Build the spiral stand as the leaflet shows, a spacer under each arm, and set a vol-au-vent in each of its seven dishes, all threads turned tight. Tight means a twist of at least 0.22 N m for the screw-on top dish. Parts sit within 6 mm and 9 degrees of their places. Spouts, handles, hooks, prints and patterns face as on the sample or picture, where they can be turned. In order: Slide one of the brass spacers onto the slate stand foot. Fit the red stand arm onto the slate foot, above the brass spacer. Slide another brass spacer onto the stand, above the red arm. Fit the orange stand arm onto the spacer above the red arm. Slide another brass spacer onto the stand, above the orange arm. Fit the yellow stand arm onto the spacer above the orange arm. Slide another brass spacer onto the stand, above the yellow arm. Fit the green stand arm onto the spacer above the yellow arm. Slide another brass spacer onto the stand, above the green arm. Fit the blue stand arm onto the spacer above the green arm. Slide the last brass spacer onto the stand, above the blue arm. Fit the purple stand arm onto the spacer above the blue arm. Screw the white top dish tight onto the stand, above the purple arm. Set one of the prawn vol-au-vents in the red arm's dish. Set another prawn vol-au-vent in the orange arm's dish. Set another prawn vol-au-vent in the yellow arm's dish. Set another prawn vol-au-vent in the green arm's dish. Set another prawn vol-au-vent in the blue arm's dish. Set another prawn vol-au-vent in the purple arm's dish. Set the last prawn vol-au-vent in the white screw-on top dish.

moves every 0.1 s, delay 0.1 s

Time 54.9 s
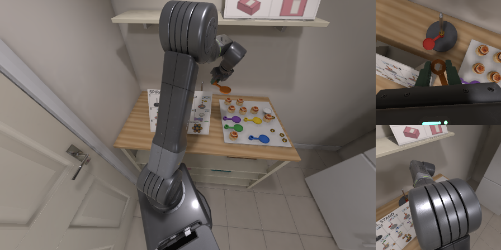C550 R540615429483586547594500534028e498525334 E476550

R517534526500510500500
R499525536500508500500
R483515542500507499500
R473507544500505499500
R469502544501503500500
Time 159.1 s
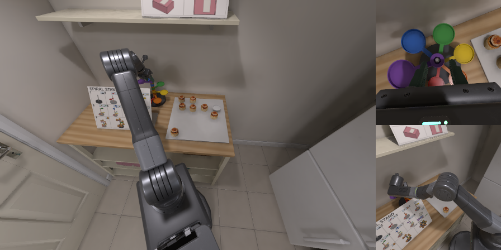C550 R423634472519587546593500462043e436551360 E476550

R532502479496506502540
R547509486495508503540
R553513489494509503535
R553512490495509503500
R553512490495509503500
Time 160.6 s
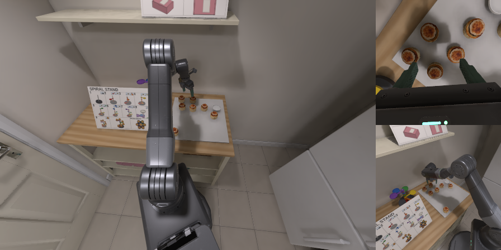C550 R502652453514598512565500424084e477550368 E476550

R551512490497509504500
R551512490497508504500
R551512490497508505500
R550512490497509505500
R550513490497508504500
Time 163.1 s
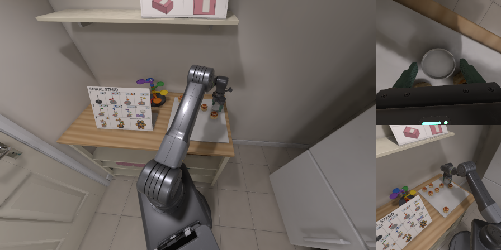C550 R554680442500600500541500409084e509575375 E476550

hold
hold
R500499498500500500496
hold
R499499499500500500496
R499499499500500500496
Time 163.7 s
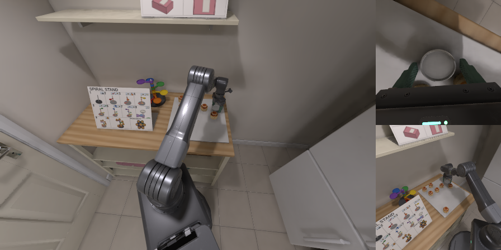C550 R554680443500600500541500409080e509575376 E476550

hold
hold
R500499499500500500496
R500499499500500500496
hold
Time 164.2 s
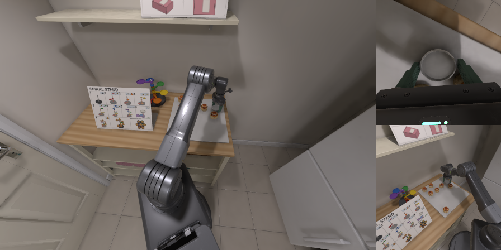C550 R554680443500600500541500409073e509576376 E476550

R499499498500500500496
hold
R499498499500500499496
hold
R500499499501500500496
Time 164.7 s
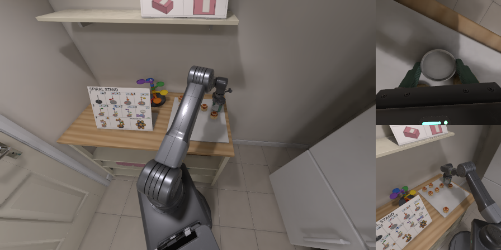C550 R554680443500600500541499409068e509575376 E476550

R500499499
R500498499500500500505
hold
R499499499
hold
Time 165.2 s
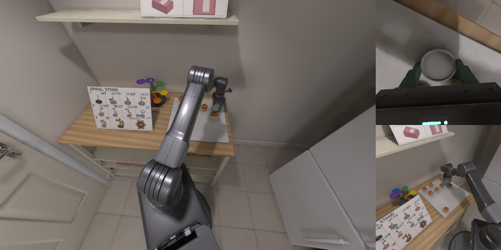C550 R554680443500600500541500409068e509575376 E476550

R499497498
R499486498
R497472497
R490461492500498500500
R481456485500497500500
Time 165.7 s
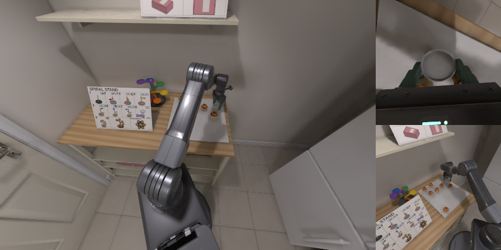C550 R552670441500600500542500409068e507567372 E476550

R474455481500496500500
R471457479500495500500
R471459478500495500500
R471459477499496501500
R470458477499496501500
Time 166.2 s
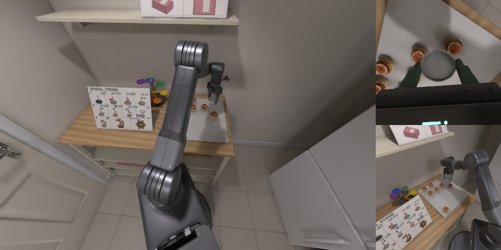C550 R537647430500600500549500413068e496544359 E476550

R470458477500495500500
R470459478500495500500
R470459478499496500500
R470459478499496500500
R470459477500495501500
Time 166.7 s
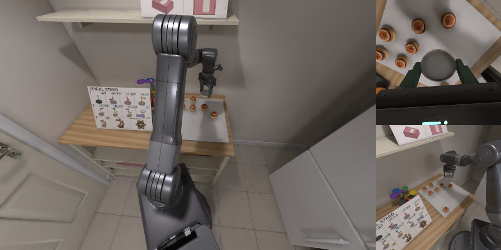C550 R521624419501600500557500418068e485527342 E476550

R471459477500495501500
R472461479500496500500
R477468483500497500500
R484477487500497500500
R492489493
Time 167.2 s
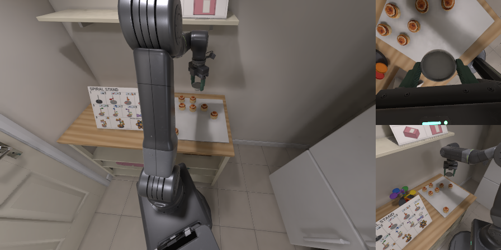C550 R507605409500600501563500422068e478518326 E476550

hold
R499500499
R499499499
hold
B503506500
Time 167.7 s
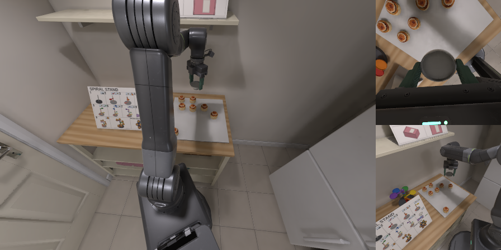C550 R507605409500600500563500422068e478517325 E476550

B509517500
B516529500
B522539500
B526546500
B528550500
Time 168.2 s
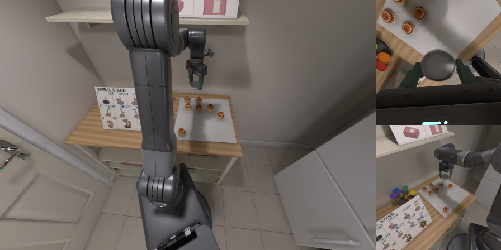C550 R506605409500600500563500422068e477517325 E476550

B529552500
B529552500
B527548500
B523541500
B518532500
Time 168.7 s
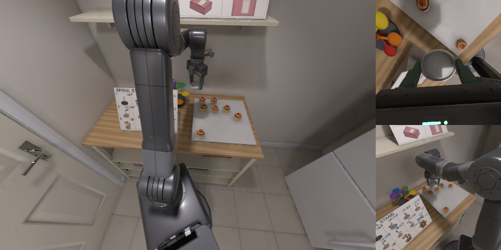C550 R507605409501600500563500422068e481517325 E476550

B512522500
B506511500
hold
hold
hold
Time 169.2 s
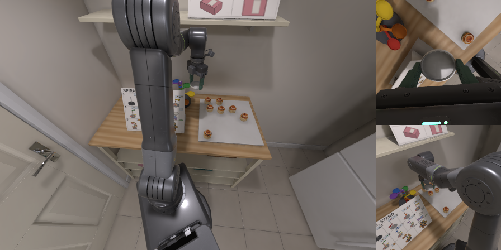C550 R507605409500600500563500422068e478517325 E476550

hold
hold
hold
hold
R502510505
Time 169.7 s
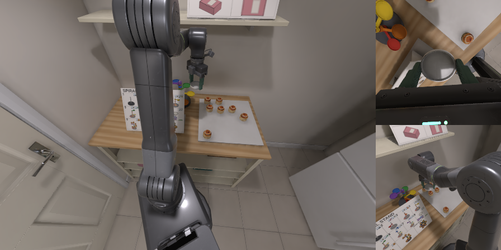C550 R507605409500600500563500422068e478517325 E476550

R504521512
R505531521
R504536528
R497533535
R489525540
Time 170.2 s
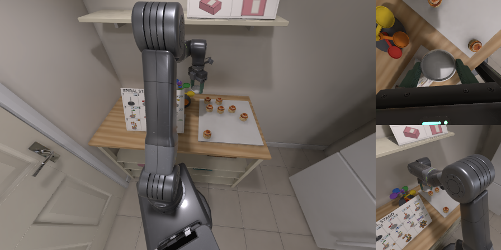C550 R508623424500600500563500422068e480526342 E476550

R481515542
R476506543
R473501543
R472499543
R472499542
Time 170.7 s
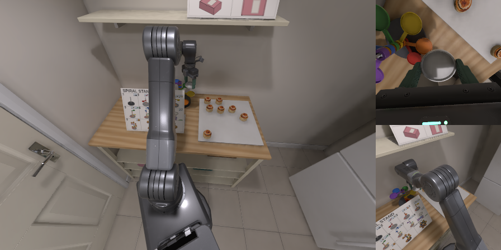C550 R496626447500600500563500422068e475541360 E476550

R472499542
R472499542
R473499540
R479499532
R486499522
